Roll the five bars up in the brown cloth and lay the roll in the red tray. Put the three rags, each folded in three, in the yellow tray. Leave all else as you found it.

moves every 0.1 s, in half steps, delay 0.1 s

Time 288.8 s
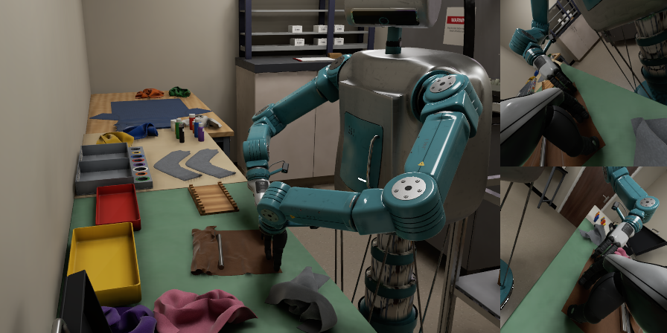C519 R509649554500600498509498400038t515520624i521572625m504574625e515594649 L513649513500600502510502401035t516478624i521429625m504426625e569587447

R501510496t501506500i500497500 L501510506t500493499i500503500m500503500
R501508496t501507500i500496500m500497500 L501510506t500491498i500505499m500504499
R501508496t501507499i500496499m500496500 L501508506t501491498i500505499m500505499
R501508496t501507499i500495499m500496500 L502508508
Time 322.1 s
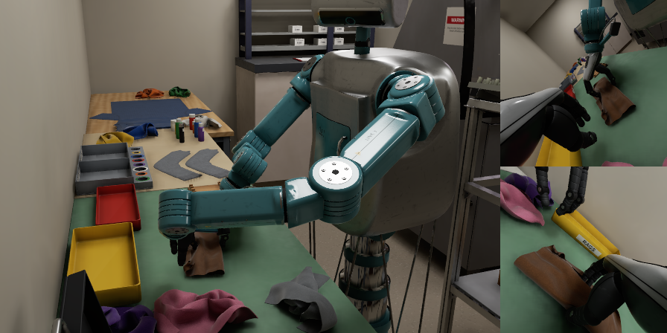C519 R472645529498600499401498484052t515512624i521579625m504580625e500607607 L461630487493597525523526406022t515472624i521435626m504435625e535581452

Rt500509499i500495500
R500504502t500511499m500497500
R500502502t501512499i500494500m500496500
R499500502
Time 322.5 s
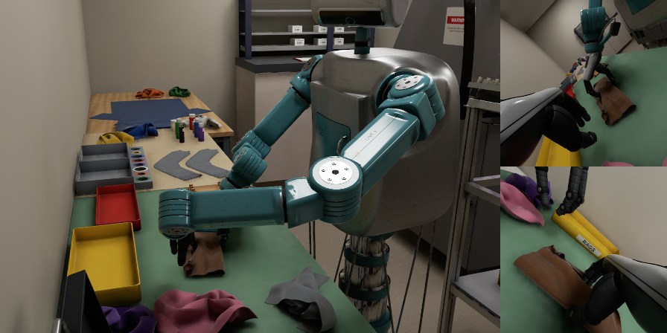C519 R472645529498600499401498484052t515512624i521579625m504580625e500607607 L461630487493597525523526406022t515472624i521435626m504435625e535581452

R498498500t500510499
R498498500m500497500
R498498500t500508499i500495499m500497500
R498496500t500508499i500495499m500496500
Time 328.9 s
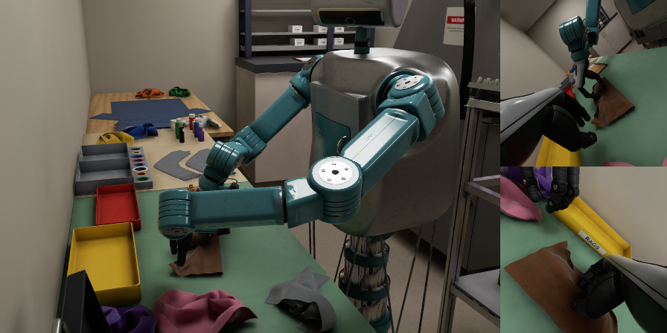C519 R467644529517598503403518482026t515526624i521567625m504568625e497603604 L461631487493597525523526406022t515472624i521435626m504435625e535581452

R506502501499502502500t500493500i500508500m500507500
R506502501t500497500i500502500m500504500
R506502501500500502500t500492500i500506500m500511500
R506502501501500504500t500497500i500501500m500507500
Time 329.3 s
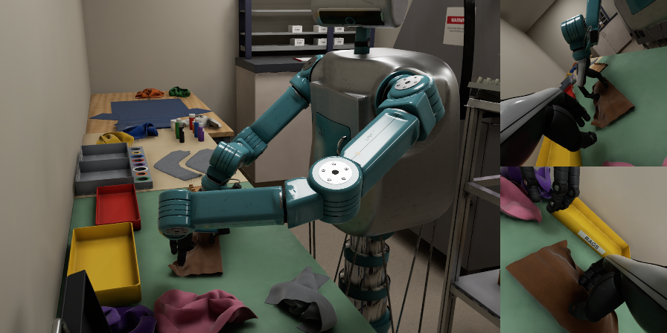C519 R468644529516599502403516483038t515521624i521574625m504573625e497603604 L461631487493597525523526406022t515472624i521435626m504435625e535581452

R506502501t500493500i500506500m500511500
R504502501499502502500t500497500i500503500m500502500
R504502501499502502500t500492500i500509500m500504500
R506500501t500497500i500505500m500499500
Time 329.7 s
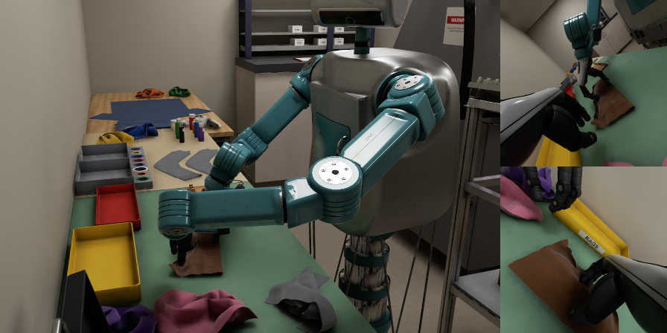C519 R469645530513599502402514484051t515515624i521579625m504583625e498604605 L461631487493597525523526406022t515472624i521435626m504435625e535581452

R506500501500502502500t500493500i500510500m500505500
R504500501499502504500t500498500i500502500m500501500
R504504499499500506500t501493500i500505500m500507500e499500504
R504510501498500509500t501498500i500499500m500502500e499502506
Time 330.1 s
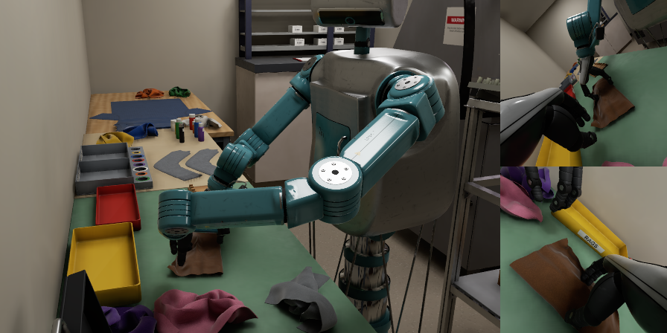C519 R470645530511599502402511485063t515509624i521588625m504585625e499605605 L461631487493597525523526406022t515472624i521435626m504435625e535581452

R504512499498500511500t500493500i500505500m500507500
R504514501498500511500t500498500i500501500m500502500
R504514501499500513500t500494500i500505500m500505500
R502512501498500511500
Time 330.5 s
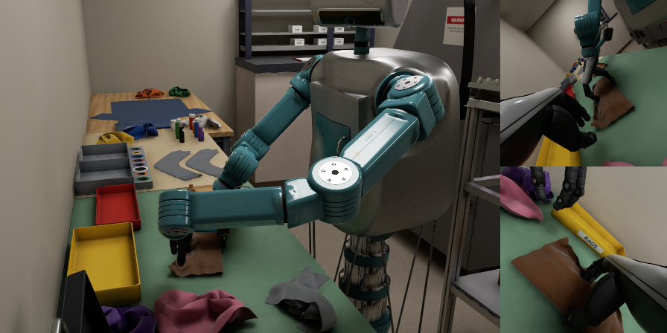C519 R470647530504600500401504485073t515503624i521591625m504591625e499606606 L461631487493597525523526406022t515472624i521435626m504435625e535581452

R502508500499500506500t500497500i500503500
hold
R500502500500500500500m500501501
hold
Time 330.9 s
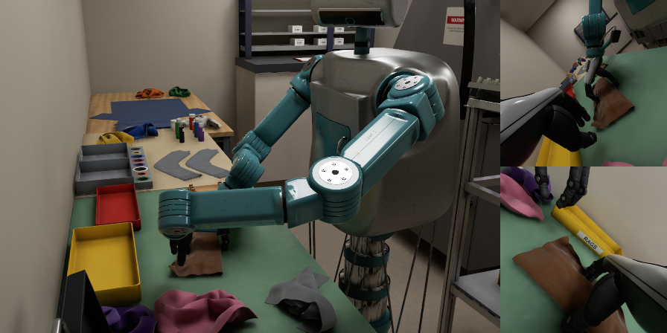C519 R471649530498600500401498485079t515500624i521594625m504593625e500607607 L461630487493597525523526406022t515472624i521435626m504435625e535581452

hold
hold
Rm501501500
Rt500503500i500497500m500498500
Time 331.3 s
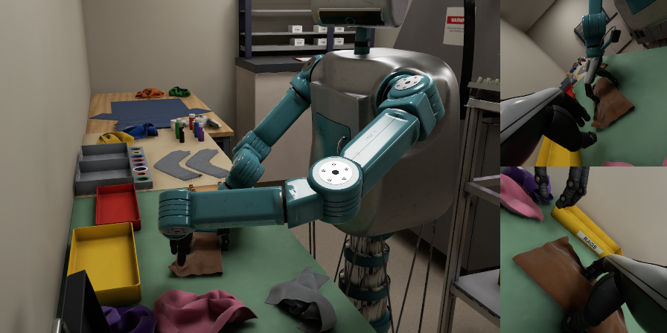C519 R471649530498600500401498485079t515500624i521594625m504593625e500607607 L461631487493597525523526406022t515472624i521435626m504435625e535581452

Rt500505501i500496501
Rt500502500i500497500m500498500
Rt500501500m500499500
R500502500500500500500t500509500i500494500m500497500
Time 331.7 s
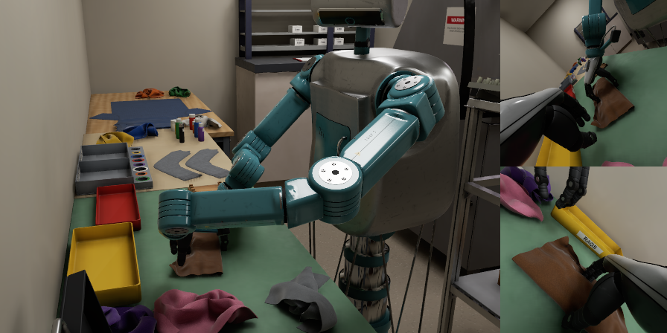C519 R471649530498600500401498485074t515502625i521591626m504592625e500607607 L461631487493597525523526406022t515472624i521435626m504435625e535581452

Rt501519500i499488501m500493500
Rt501526499i499483500m500491500
R498502500500498500500t501524497i499483499m500491499
hold
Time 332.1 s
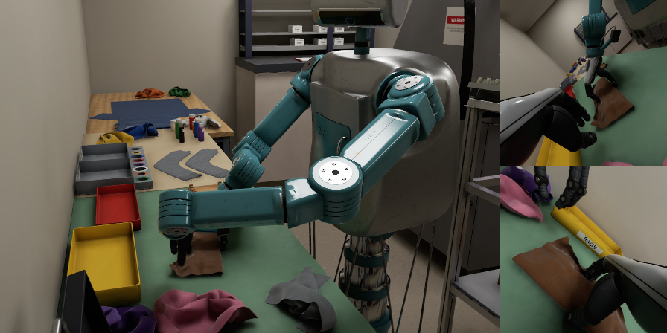C519 R471649530498600500401498485068t515507625i521589626m504589625e500607607 L461631487493597525523526406022t515472624i521435626m504435625e535581452

Rt501524497i500483499
Rt501525497i500482499m501491499
R500502502t501526497
Rm500490499
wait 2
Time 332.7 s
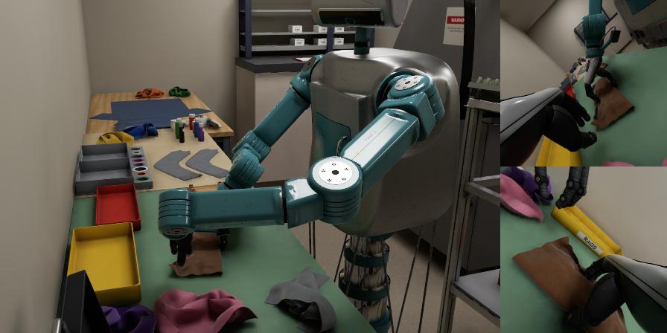C519 R470649530498600500401498484067t516506624i521588625m504588625e500607607 L461631487493597525523526406022t515472624i521435626m504435625e535581452

R502502501500498500500t501528496i499480498 L502500501t500501500m500499500
R504502501500494500500m500489499 L507498504t500502500i500498500m500498500
R511502502500488500500t501529496 L514496509498498500500t500503500m500497500
R517502504500482500500i500479498 L522494513498496499500t500502500i500498500
R522502505500478500500t500529496i500478498m501488499 L528494516498496499500t500504500i500496500m500496500
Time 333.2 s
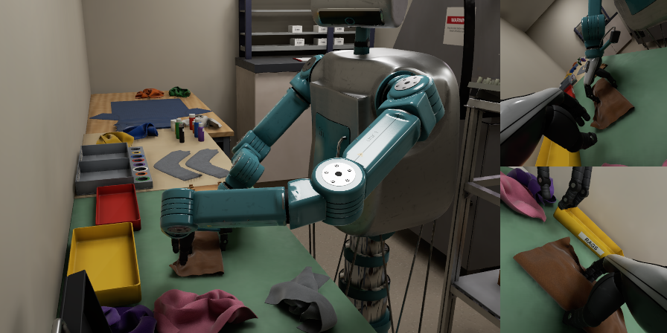C519 R471649530498600500402498480067t517507624i521589625m503589625e500607609 L462630488493597524523525406025t515473624i521433626m504433625e537582451

R524502507500476500500 L531494517498498499500t500502500i500498500m500498500
R524502507500474500500 L531494519496498499500t500505500i500495500m500495500
R524502507500474500500 L531492519t500502500i500498500m500498500
R525502508500474500500 L531492517498500499500t500506500i500495500m500495500
